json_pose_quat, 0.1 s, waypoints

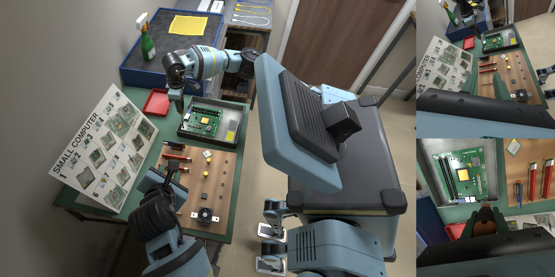R 619 -253 170, -3 -1 -100, -4 100 -1, 33. L 528 133 325, 16 -79 -59, -87 17 -47, 35. Base. Camera 365 417 911, 11 -57 -81, -98 -20 0
{"right": {"position": [0.619, -0.253, 0.170], "rotation": [0.014, 0.020, -1.000, 0.005], "gripper": 0.033}, "left": {"position": [0.528, 0.133, 0.325], "rotation": [0.169, 0.484, -0.747, 0.422], "gripper": 0.035}, "base": [0.000, 0.000, 0.000]}

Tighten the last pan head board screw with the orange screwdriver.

{"right": {"position": [0.619, -0.253, 0.168], "gripper": 0.000}, "left": {"position": [0.529, 0.133, 0.326], "rotation": [0.169, 0.482, -0.748, 0.425]}}
